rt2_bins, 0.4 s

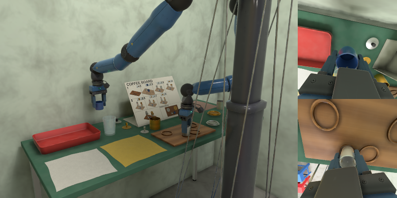R 215 7 51, 0 0 -100, 33 -94 0, 40. L 660 312 151, 0 0 -100, -1 -100 0, 55. Base. Camera -635 915 552, 77 -59 -26, -61 -79 -1

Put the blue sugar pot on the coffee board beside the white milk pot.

0 128 128 128 128 128 128 107 128 128 128 128 128 128 120 128 128 128
